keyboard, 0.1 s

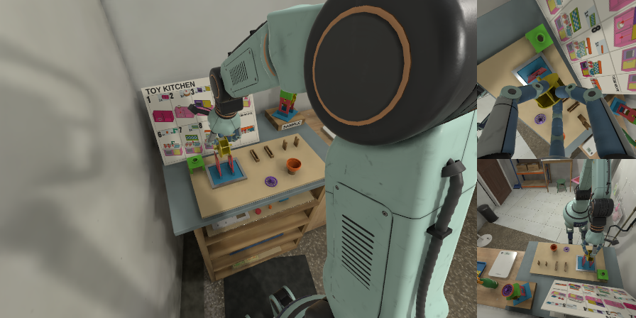R -55 444 523, -15 92 36, 66 -18 73, 19, tips 0 -22 146, 6 3 140, -19 13 146. Camera 634, 0 72 69, 100 0 0

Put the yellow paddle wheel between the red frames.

> f6 w1 x15
